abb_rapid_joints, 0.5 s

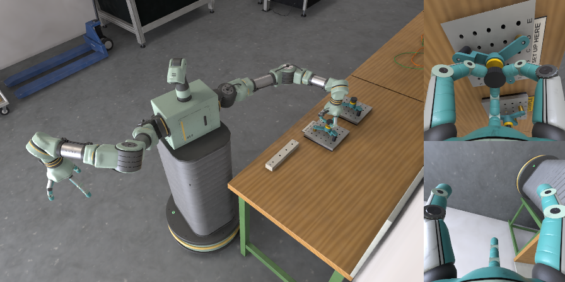R joints 122 20 60 99 13 126 -85, 164 -587 351, 0 0 -100, 0 100 0, 142, tips 0 -82 147, 71 41 147, -71 41 147. L joints 69 87 -67 72 -128 113 158, 348 683 95, -1 -1 -100, -86 -50 1, 27, tips 0 22 131, 18 -10 131, -19 -10 131. Torso joints 327. Base. Camera 1069 -431 1264, -62 32 -72, 54 84 -8
T_ROB_R: MoveAbsJ [121.7,20.1,59.9,99.2,12.9,125.9,-84.9], vmax, fine, tool0;
T_ROB_R: g_MoveTo 142.1;
T_ROB_R: Set_thumb [0.0,-81.8,146.7];
T_ROB_R: Set_index [70.7,40.8,146.7];
T_ROB_R: Set_middle [-70.7,40.8,146.7];
T_ROB_L: MoveAbsJ [69.1,87.1,-66.9,71.7,-128.1,112.5,157.8], vmax, fine, tool0;
T_ROB_L: g_MoveTo 27.1;
T_ROB_L: Set_thumb [0.0,22.4,131.4];
T_ROB_L: Set_index [18.4,-10.4,131.4];
T_ROB_L: Set_middle [-18.8,-9.8,131.4];
Set_torso [326.5];
Set_base [0.0,0.0,0.0];

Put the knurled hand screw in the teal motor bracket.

T_ROB_L: MoveAbsJ [68.2,87.0,-67.3,71.5,-127.0,110.8,155.1], vmax, fine, tool0;
T_ROB_L: g_MoveTo 12.5;
T_ROB_L: Set_thumb [0.0,13.9,126.7];
T_ROB_L: Set_index [6.3,-2.8,123.4];
T_ROB_L: Set_middle [-5.9,-2.7,123.0];
Set_base [0.0,0.1,0.0];
